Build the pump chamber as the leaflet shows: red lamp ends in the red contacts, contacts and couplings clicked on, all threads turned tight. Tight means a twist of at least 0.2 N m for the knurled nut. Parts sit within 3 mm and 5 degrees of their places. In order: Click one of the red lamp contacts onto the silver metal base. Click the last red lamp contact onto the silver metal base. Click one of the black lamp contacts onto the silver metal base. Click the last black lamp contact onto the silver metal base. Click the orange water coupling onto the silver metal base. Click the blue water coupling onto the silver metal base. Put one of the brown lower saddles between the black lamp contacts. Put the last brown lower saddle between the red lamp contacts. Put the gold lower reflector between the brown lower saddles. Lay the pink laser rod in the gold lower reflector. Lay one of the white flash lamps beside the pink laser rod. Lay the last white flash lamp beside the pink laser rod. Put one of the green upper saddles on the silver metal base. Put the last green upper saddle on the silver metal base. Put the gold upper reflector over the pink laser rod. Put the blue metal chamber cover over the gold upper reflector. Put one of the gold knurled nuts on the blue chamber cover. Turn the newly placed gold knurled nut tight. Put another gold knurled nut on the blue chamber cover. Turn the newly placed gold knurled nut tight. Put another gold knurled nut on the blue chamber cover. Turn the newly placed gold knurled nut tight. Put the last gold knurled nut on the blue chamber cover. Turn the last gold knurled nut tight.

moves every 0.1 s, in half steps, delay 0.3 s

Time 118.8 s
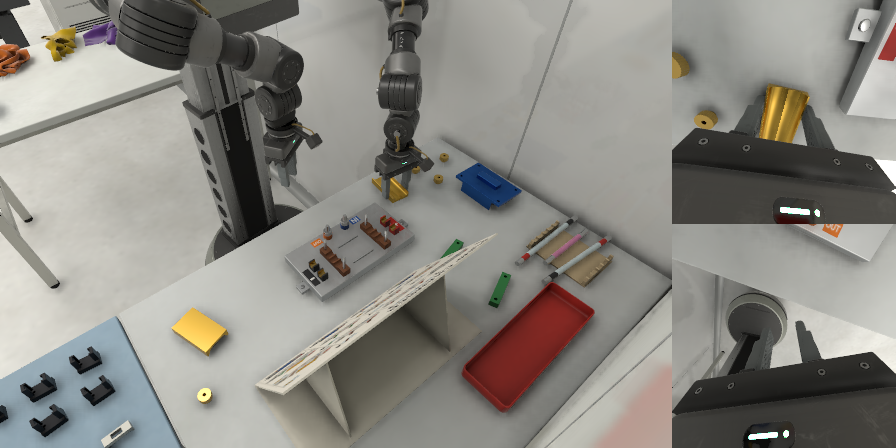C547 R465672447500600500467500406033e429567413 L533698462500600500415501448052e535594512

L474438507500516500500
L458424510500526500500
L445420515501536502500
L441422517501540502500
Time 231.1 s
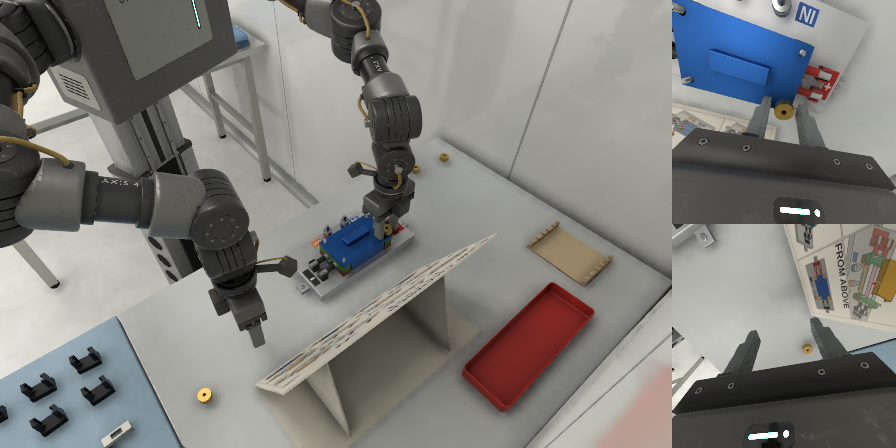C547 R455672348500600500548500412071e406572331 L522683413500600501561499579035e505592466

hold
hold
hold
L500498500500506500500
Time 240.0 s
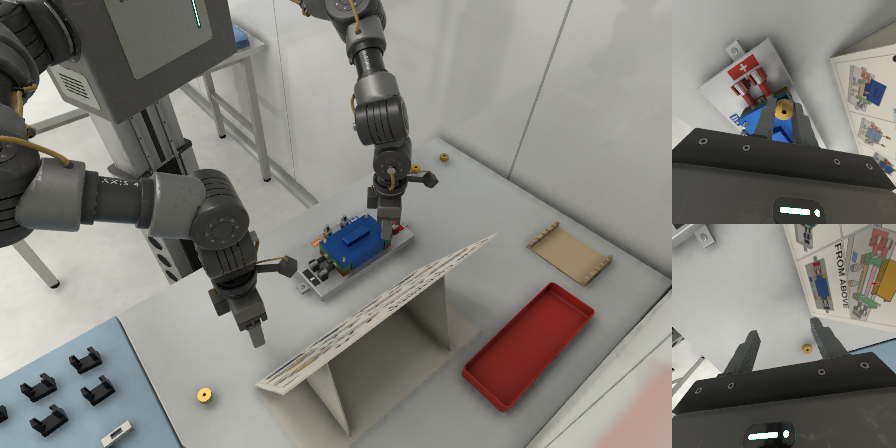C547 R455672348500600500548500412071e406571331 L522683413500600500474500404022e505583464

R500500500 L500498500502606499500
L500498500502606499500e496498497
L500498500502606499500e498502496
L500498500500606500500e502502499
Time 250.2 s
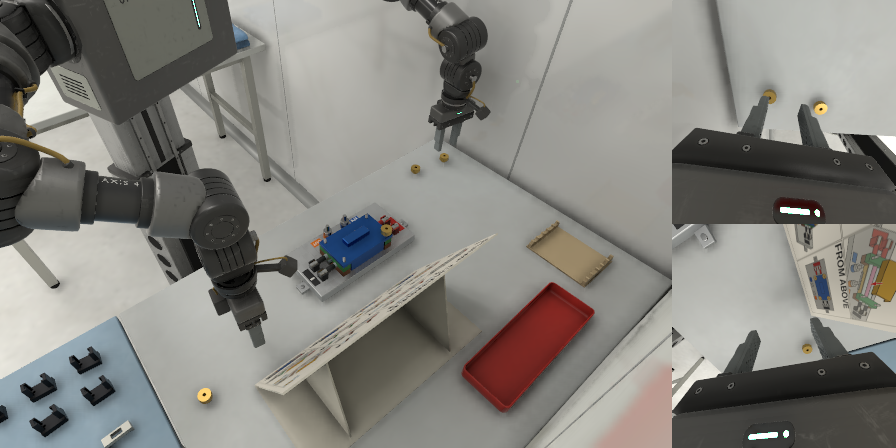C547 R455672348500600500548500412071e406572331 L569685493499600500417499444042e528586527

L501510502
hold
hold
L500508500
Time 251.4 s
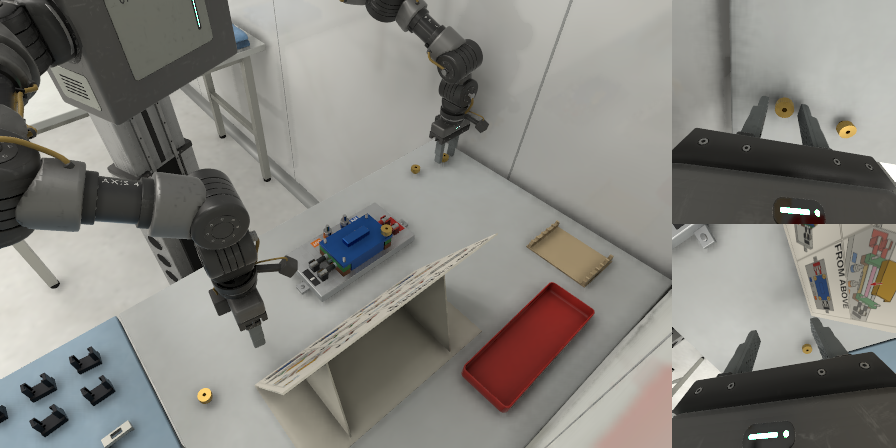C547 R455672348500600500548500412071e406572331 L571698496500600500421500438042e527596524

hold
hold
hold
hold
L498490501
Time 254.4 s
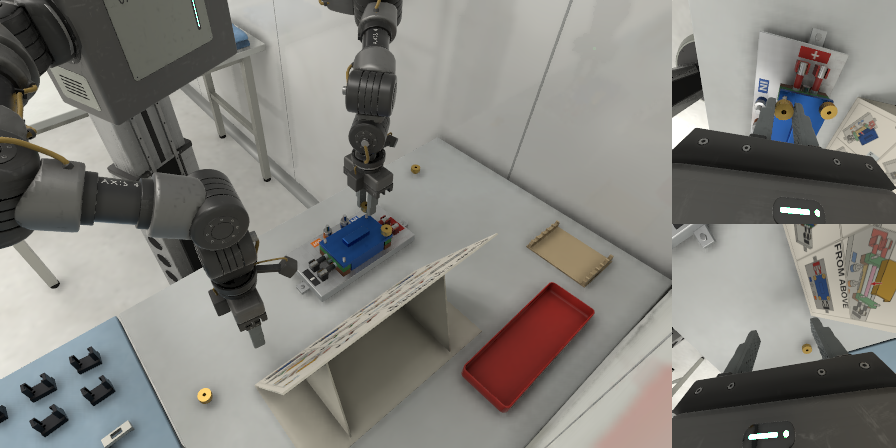C547 R455672348500600500548500412071e406572331 L511678426500600500562500421024e517583480

L500504500
L500508500
L501514502499498498500
L501516502
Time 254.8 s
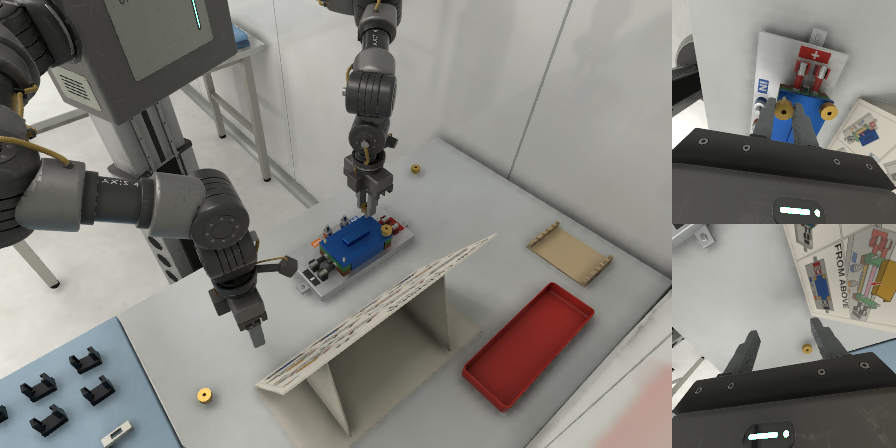C547 R455672348500600500548500412071e406572331 L511678426500600500562500421024e516584480

L501514502500500500500
L500512500500508500500
L500506500500542500500
L498502501500580500500
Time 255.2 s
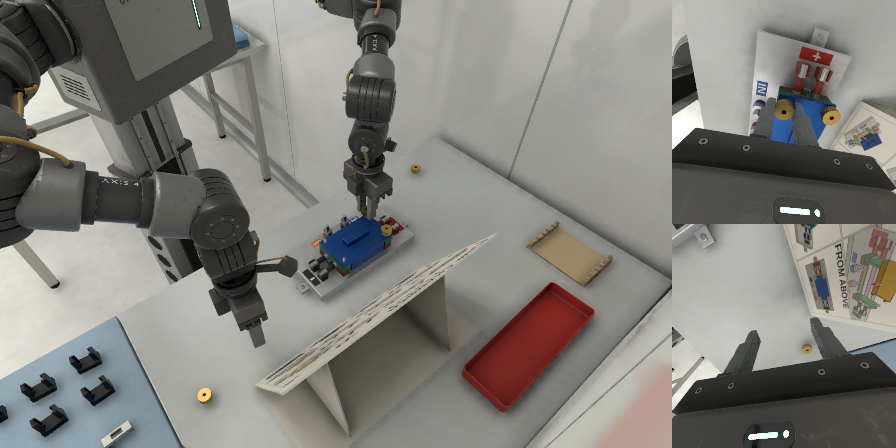C547 R455672348500600500548500412071e406572331 L511682426500600500562500422024e516586480

L498502501500598500500
L498502501500602500500e496470488
L498502501500604500500
L498502501500604500500
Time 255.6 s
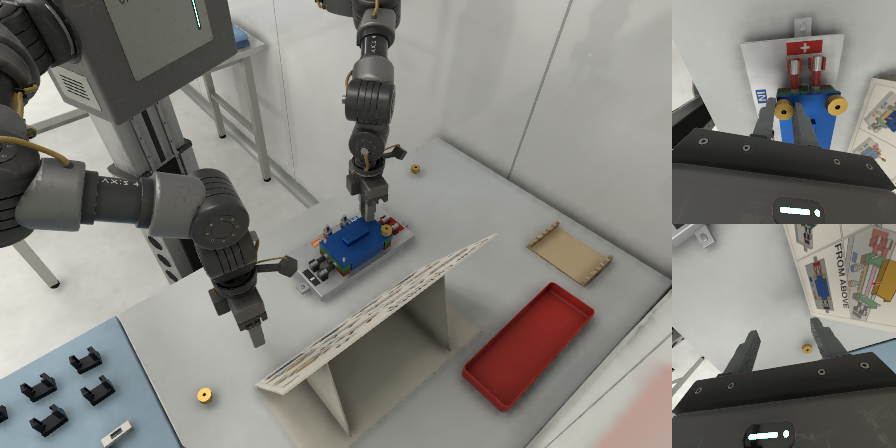C547 R455672348500600500548500412071e406572331 L512682426500600500518500402024e516583479

L498502501502604499500
L498502501502602499500
L499502503500602500500
L499502503501604502500e497488490
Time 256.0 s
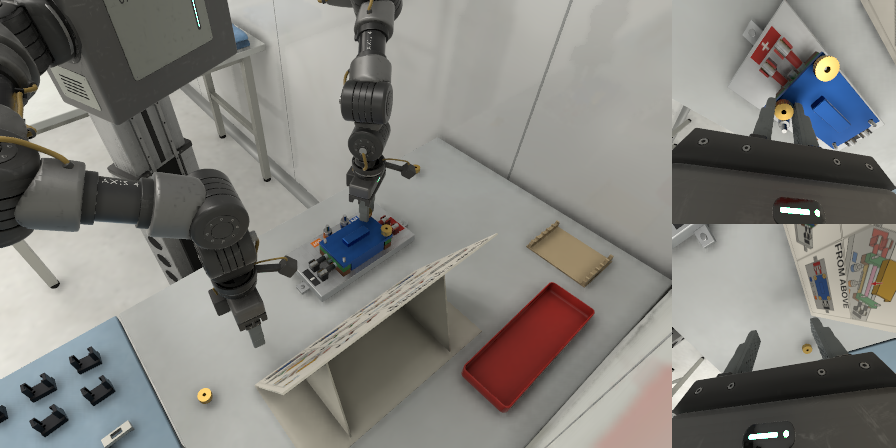C547 R455672348500600500548500412071e406572331 L512682426501600500444500417024e514577476

L499502503502602499500e500502496
L499502503502602499500e500508500
L499502503500602500500
L499502503500604500500e502500499
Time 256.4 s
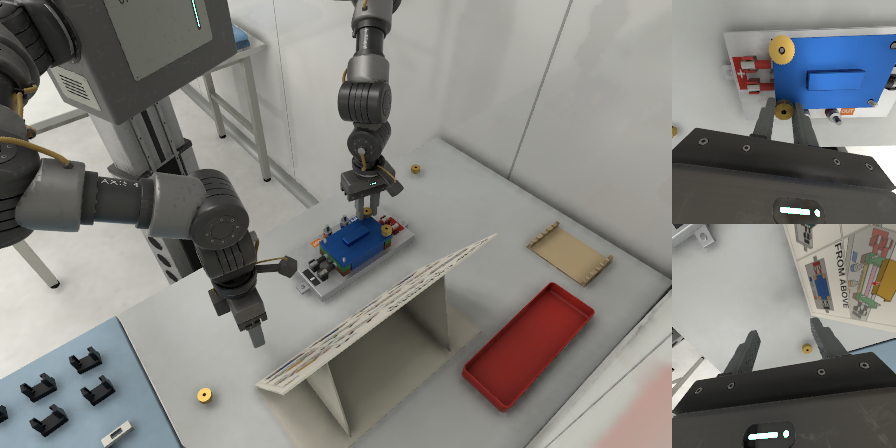C547 R455672348500600500548500412071e406572331 L511682426501600500402500478024e514574474

L499502503502602499500e500504500
L499502503502604499500e502506499
L499502503502602499500e500506500
L499502503501604502500
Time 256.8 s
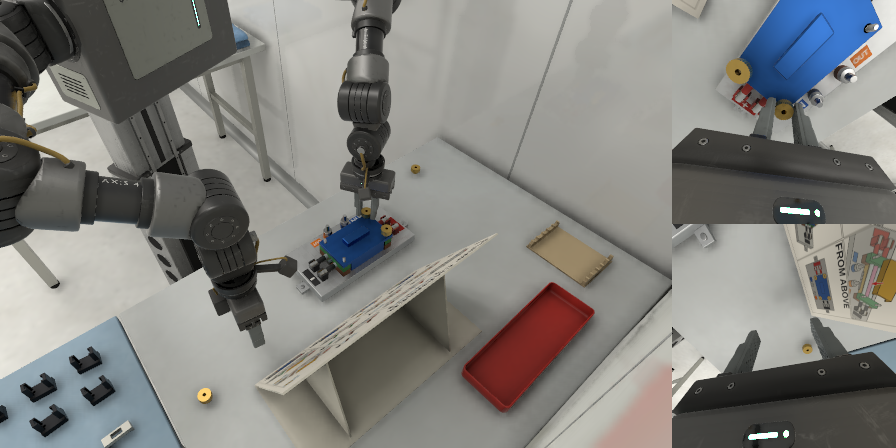C547 R455673348500600500548500412071e406572331 L511682426501600500414501552024e514574474

L499502503501602502500
L499500503502596499500
L501500502502560499500
L501500502500522500500
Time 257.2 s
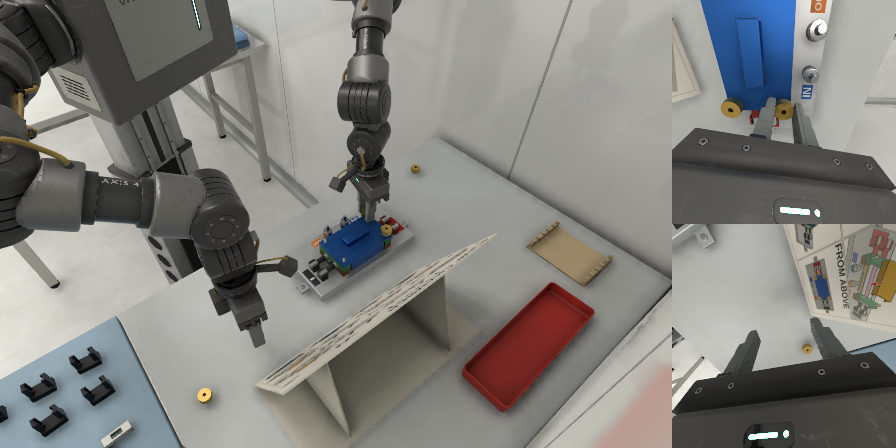C547 R455672348500600500548500412071e406572331 L511682426500600500474500597024e513573474

hold
hold
L501502502500502500511
L501502502500498500500
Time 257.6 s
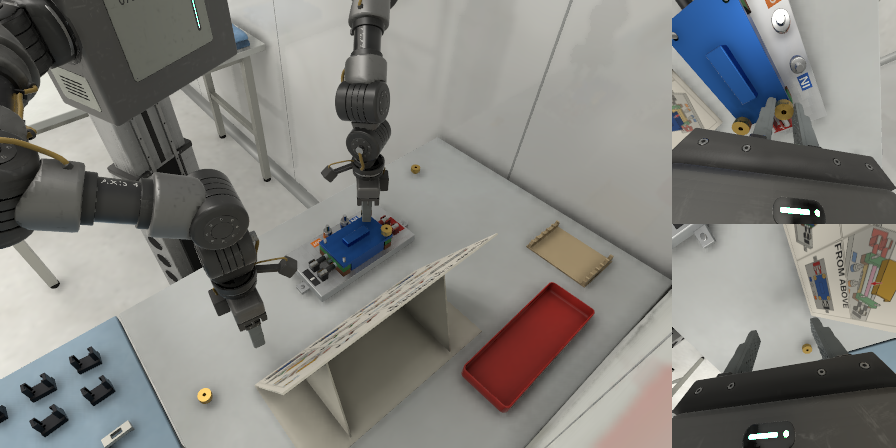C547 R455672348500600500548500412071e406572331 L511682426501600500501500600024e512571472

L501502502500456500500
L499500498500408500500
L500500500500388500500
L500500500500386500500
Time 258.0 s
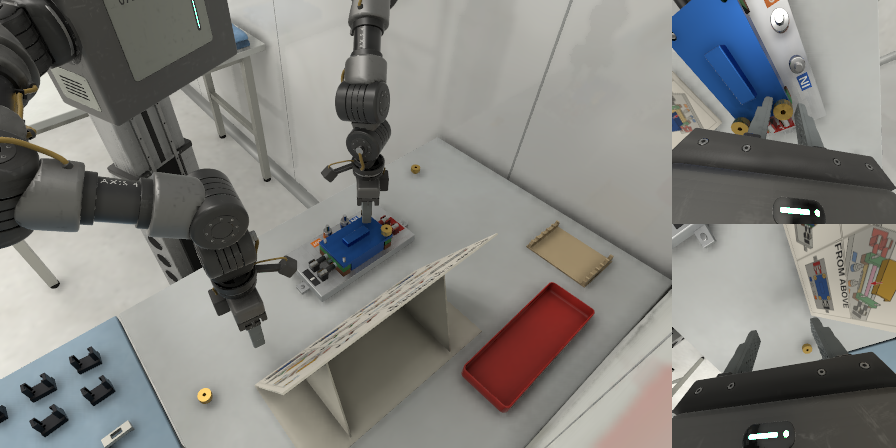C547 R455672348500600500548500412071e406572331 L511683426501600500489500599035e513572473

L500500500500388500500
L500500500500390500500
L500500500500390500500
L500500500499388498500
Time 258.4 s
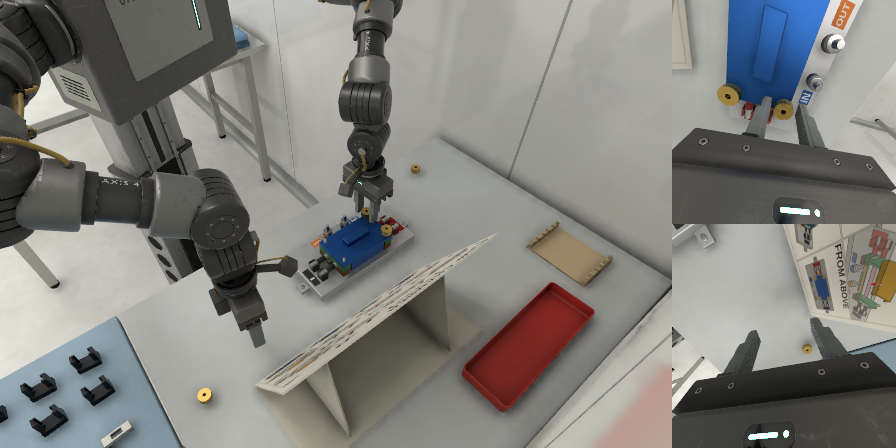C547 R455672348500600500548500412071e406572331 L511683426500600500419500558035e515578476

L500500500499390498500
L498500501500388500500
L498500501500388500500
L500500500500390500500
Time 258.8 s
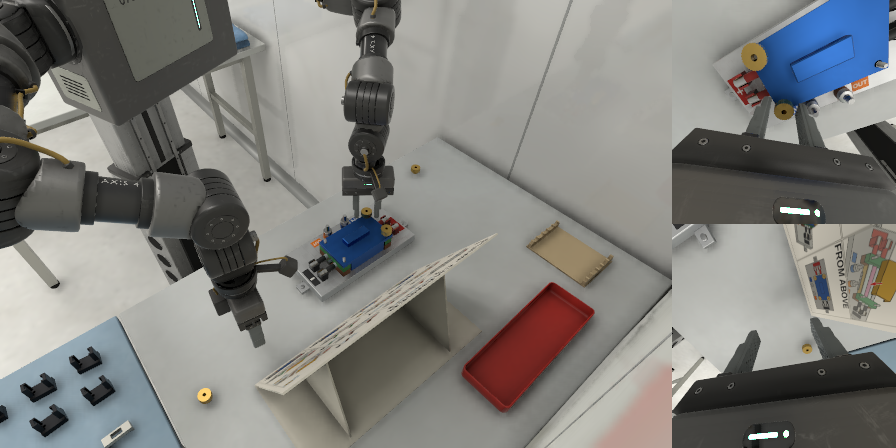C547 R455672348500600500548500412071e406572331 L511683426500600500402500480035e516585479

L500500500500390500500e498512501
L500500500500388500500e499502503
L499500498500388500500e499500503
L500500500500388500500e500504500
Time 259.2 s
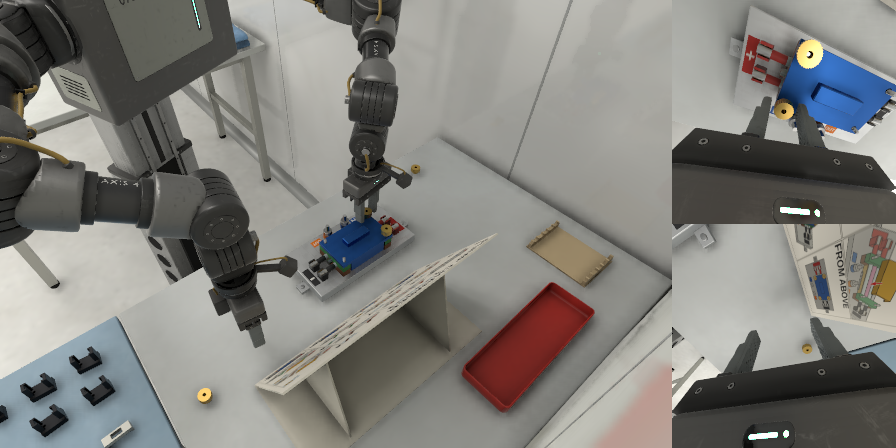C547 R455672348500600500548500412071e406572331 L511683426500600500448500414035e516590481

L500498500500388500500e500498496
L500500500500390500500e500498500
L500500500500388500500e499498498
L498500501500388500500e500498500
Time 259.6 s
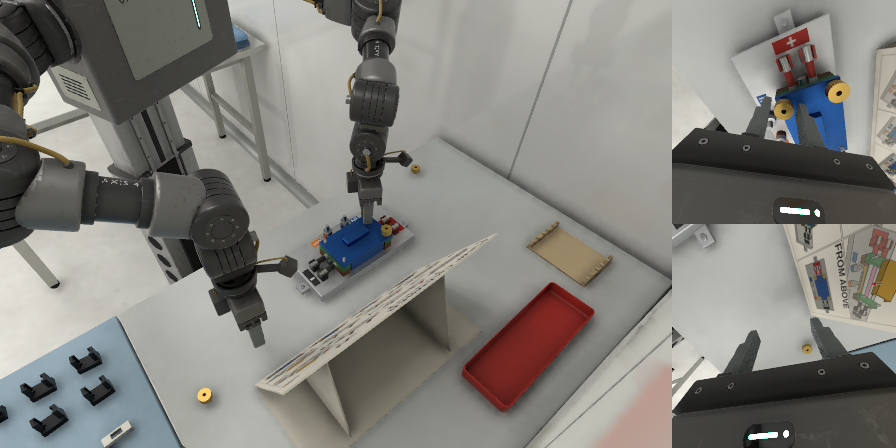C547 R455672348500600500548500412071e406572331 L511683426500600500529500404035e516590481

L498500501500390500500e500502500
L500500500500388500500e500502500
L500500500500386500500e500502500
L500500500500394500500e500496500
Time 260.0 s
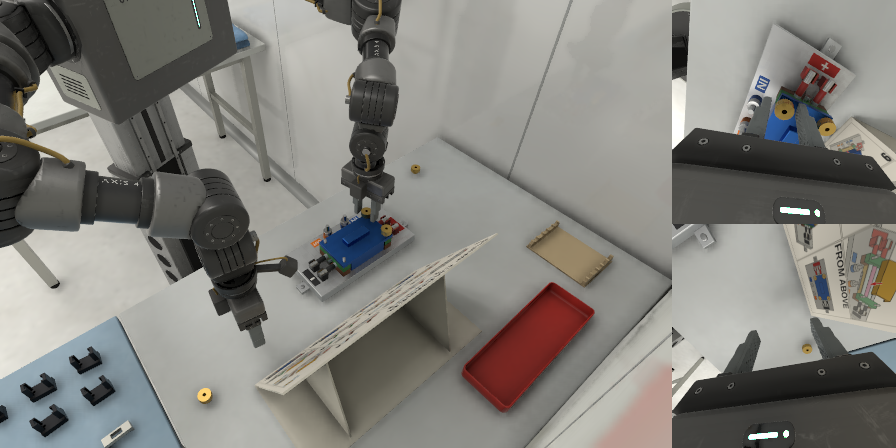C547 R455672348500600500548500412071e406572331 L511683426500600500590500456035e516590481

L500500500500422500500
L500498500500450500465
L498500501500476500500
L501500502
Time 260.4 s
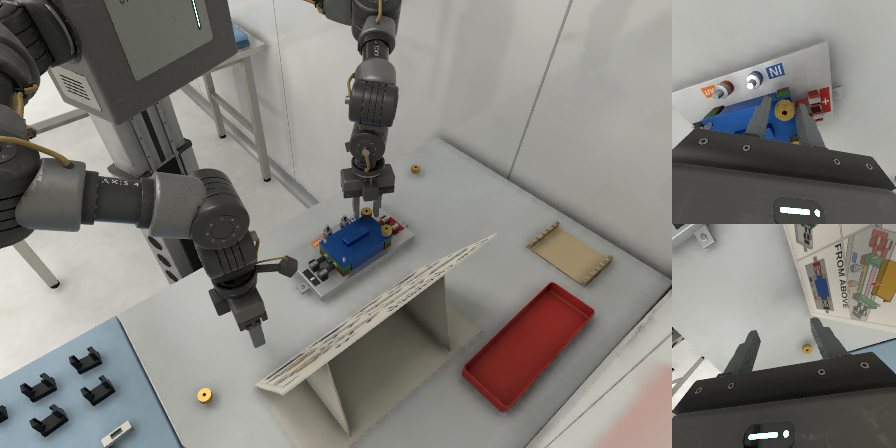C547 R455672348500600500548500412071e406571331 L511683426500600500596500528035e516590481

L498500501
L498500501500508500500
L498500501500546500500e501486497
L498500501500586500500
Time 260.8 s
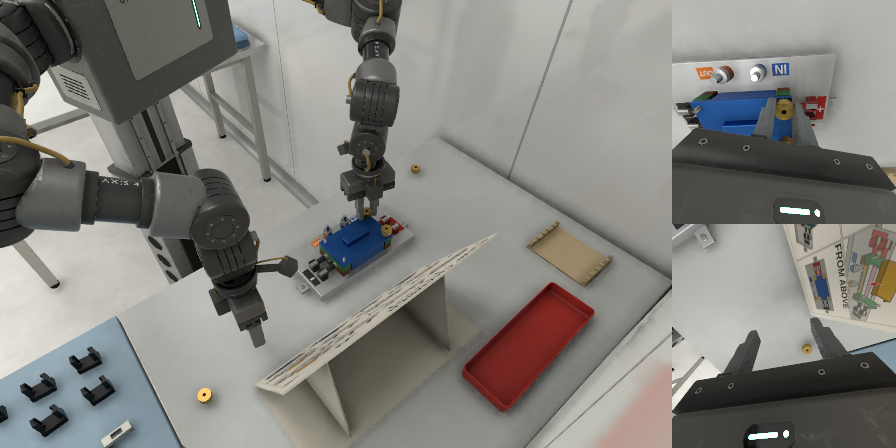C547 R455672348500600500548500412071e406572331 L511683426500600500593500538023e516591481

L498500501500608500500
L498500501500610500500e499470485
L498500501500610500500
L498500501500610500500
